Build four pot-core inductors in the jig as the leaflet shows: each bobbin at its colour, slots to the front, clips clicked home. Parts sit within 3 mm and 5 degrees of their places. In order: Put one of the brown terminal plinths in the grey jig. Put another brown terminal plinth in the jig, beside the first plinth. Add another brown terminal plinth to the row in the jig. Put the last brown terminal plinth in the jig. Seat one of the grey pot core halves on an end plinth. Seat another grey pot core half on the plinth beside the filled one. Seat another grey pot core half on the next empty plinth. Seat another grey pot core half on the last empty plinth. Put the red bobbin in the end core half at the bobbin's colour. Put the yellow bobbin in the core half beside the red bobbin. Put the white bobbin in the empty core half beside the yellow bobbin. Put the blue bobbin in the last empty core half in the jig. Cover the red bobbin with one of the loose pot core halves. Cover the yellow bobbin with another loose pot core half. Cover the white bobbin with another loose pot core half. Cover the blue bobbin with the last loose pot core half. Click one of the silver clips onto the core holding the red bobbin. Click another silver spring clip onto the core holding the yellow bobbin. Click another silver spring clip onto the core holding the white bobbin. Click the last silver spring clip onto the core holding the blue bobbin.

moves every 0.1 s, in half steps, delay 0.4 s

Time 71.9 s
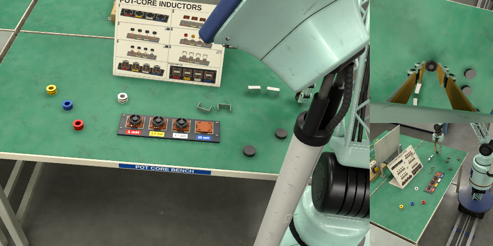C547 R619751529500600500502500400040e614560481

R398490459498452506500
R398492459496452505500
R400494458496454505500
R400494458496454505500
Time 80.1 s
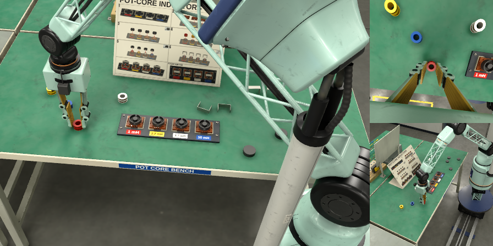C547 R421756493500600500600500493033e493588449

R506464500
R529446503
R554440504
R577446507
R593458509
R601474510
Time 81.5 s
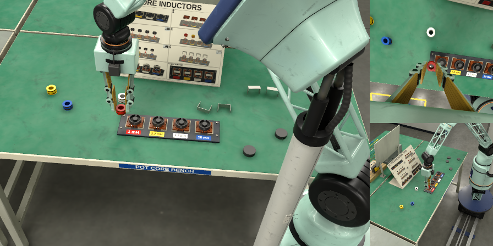C547 R461740496498600500600502493033e520565449

R502510501
R500504500
hold
hold
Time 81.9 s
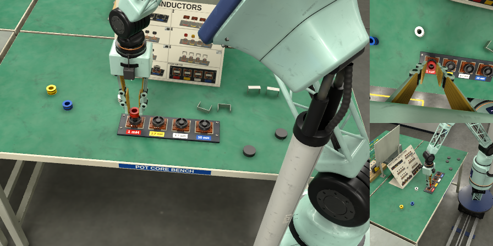C547 R469745497500600499600500493033e523565452

hold
hold
R500508500
R500518500
R500522500
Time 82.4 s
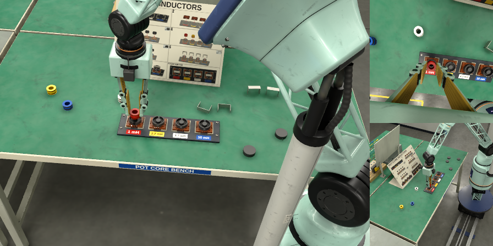C547 R470746497500600500600500493033e522566452

R501518498
R500514500
R500512500
R500506500
R500502500
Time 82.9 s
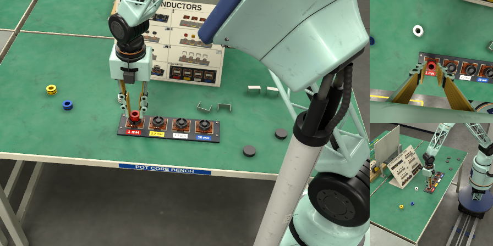C547 R469748497500600500600500493033e521567453

hold
hold
R500502500500500500516
hold
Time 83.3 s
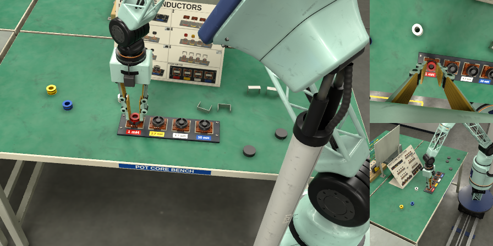C547 R470751497500600500600500493033e519569454

hold
hold
hold
hold
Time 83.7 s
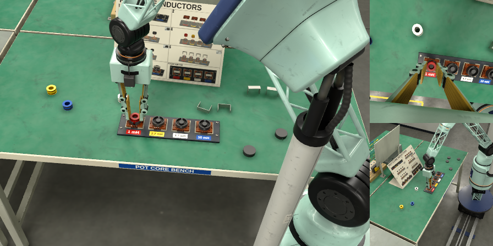C547 R470751497500600500600500493037e519569454

R500484500
R495470502
R468466515
R436474531
R415482541
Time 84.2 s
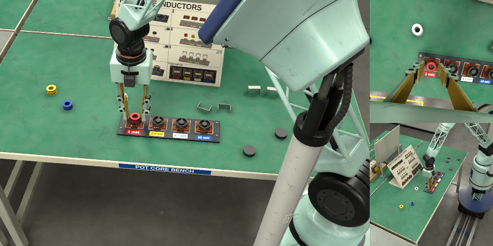C547 R470751497500600500600500493049e519569454

R404488546
R401494549
R401498549
R401498549
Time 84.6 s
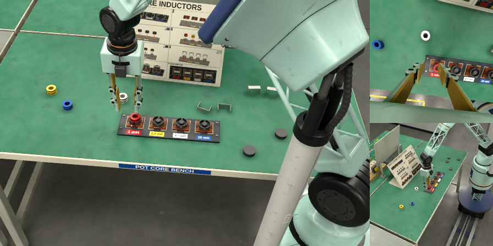C547 R463745501500600500600500493049e519568453

R399500548
R399502548
R399506548
R401508549
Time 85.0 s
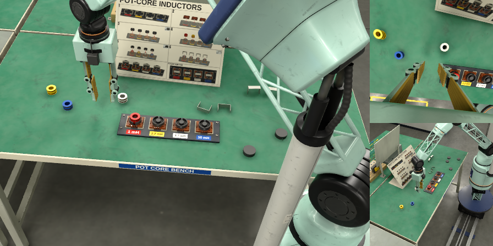C547 R440742512502600499600498493049e509578457

R401510549
R401512549
R404516546
R415520541
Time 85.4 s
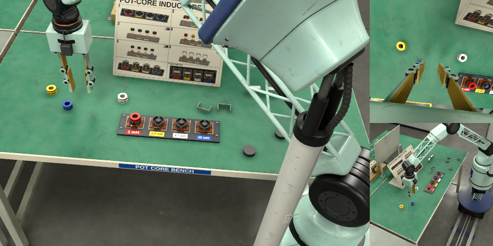C547 R419742522502600498600498493049e498593462

R430524535
R454528525
R473530515
R486524507
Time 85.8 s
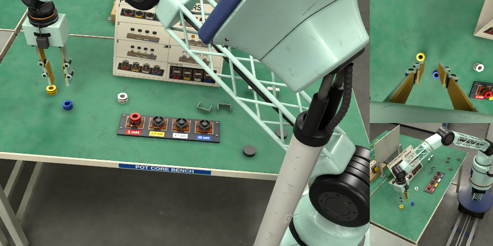C547 R398744532502600498600497493049e486612468

R497514503
hold
R500502500
hold
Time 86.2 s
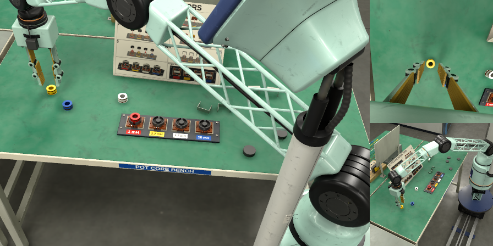C547 R389750536502600499600498493049e479628471

hold
hold
R500514500
R500528500
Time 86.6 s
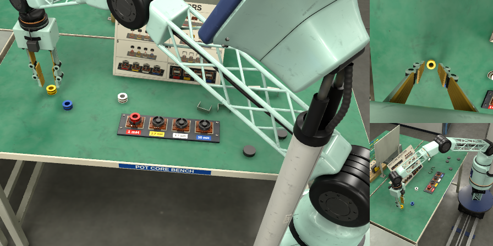C547 R389751536500600500600499493049e479628471

R500528500
R500518500
hold
hold
hold
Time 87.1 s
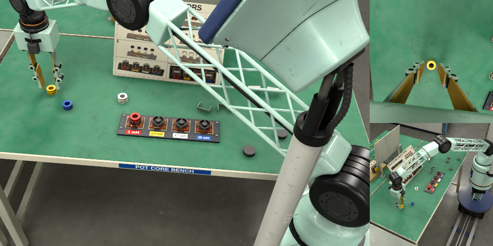C547 R389754536500600500600500493049e479629472

R500500500500500500471
hold
hold
hold
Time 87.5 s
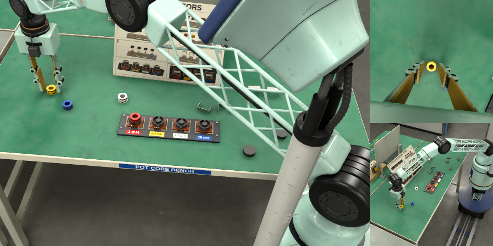C547 R389756536500600500600500493049e479630472

hold
hold
hold
hold
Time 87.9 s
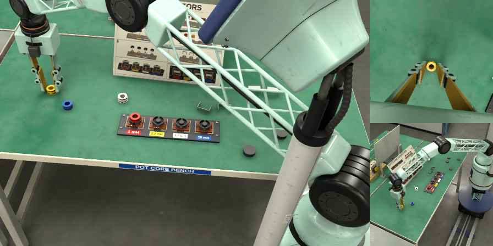C547 R389756536500600500600500493034e479630472

R503484499
R510468496
R534452485
R559450476
R582452468
R592464463
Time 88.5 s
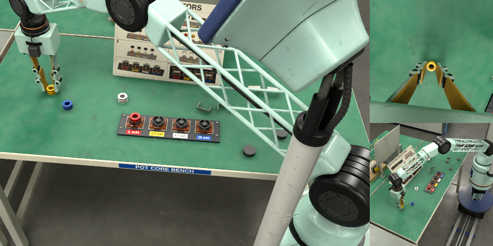C547 R389756536500600500600500493033e479629472

R595474462
R595478460
R595482460
R595486462
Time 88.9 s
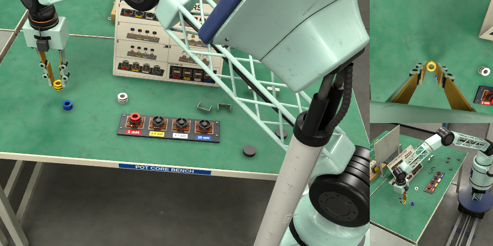C547 R401746531499600501600501493033e487610468

R596490463
R597492461
R597492461
R597494461
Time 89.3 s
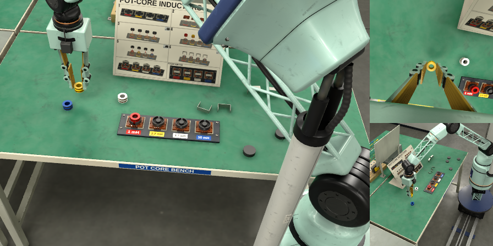C547 R419742524498600501600502493033e500590462

R596496463
R597500461
R597502461
R595502460
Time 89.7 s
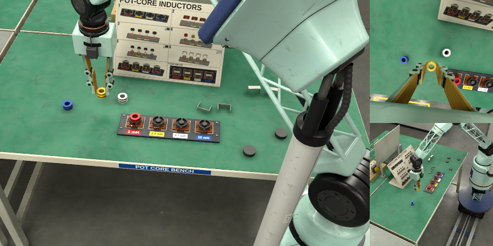C547 R443739515498600501600502493033e512576458

R595506462
R590508463
R579512469
R566514475
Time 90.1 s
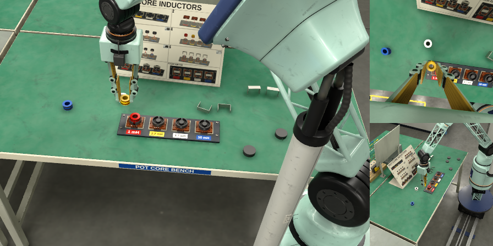C547 R464739506498600501600502493033e523566454

R543520485
R523522492
R510518496
R503510499
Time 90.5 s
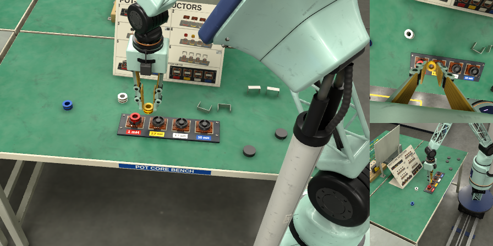C547 R483741498499600501600502493033e532559451

hold
R499502502
hold
R500500500
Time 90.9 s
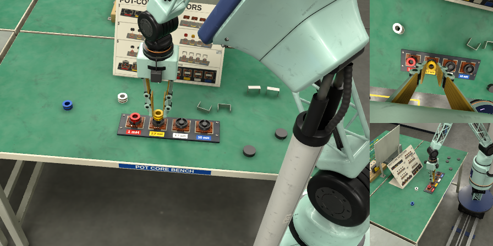C547 R490745496500600500600500493033e533560453

hold
hold
R500510500
R498518499
R498520499
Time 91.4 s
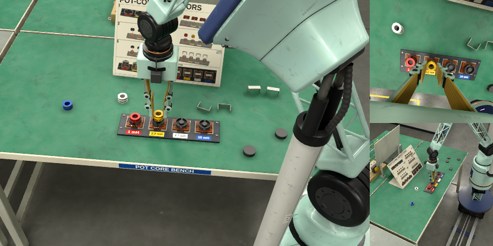C547 R490746496500600500600500493033e533560453

R501516498
R500514500
R500512500
R500506500
